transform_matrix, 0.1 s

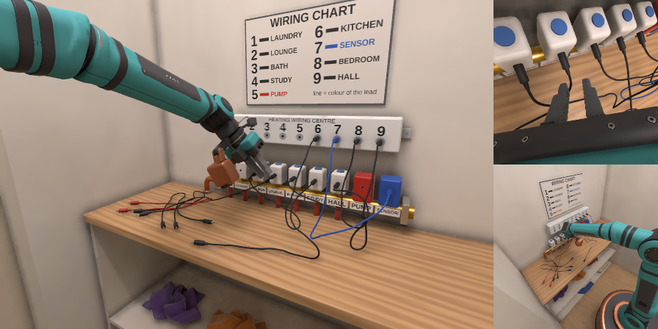R 801 -175 144, 33 -51 -79, -25 -86 45, 22. Camera 80 -456 366, 88 41 -25, 42 -91 -2
matrix: 0.909 -0.250 0.332 0.801 -0.048 -0.857 -0.513 -0.175 0.413 0.451 -0.791 0.144; gripper: 0.022

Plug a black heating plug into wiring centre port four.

matrix: 0.761 -0.648 0.022 0.750 -0.526 -0.637 -0.563 -0.163 0.379 0.417 -0.826 0.156
